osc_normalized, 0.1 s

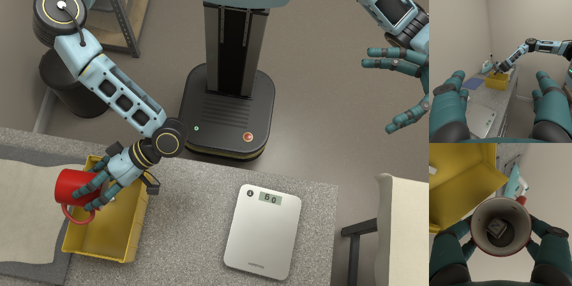R 615 -220 217, 53 -74 -42, 69 9 72, 68, tips 19 -41 131, 19 43 131, -19 41 131, -19 -40 131. L 385 313 432, 36 -93 -7, -93 -35 -5, 112, tips 19 66 131, 19 -66 131, -19 -66 131, -19 66 131. Camera 726 76 1057, -30 -6 -95, -18 98 0

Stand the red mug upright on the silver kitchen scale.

[0.002, 0.078, 0.007, 0.108, -0.002, -0.007, 0.05, 0.000, 0.000, 0.000, 0.000, 0.000, 0.000, 0.000, 0.000, 0.000, 0.000, 0.000, 0.000, 0.000, 0.000, 0.000, 0.000, 0.000, 0.000, -1.00, 0.000, 0.000, 0.000, 0.000, 0.000, 0.000, 0.000, 0.000, 0.000, 0.000, 0.000, 0.000]
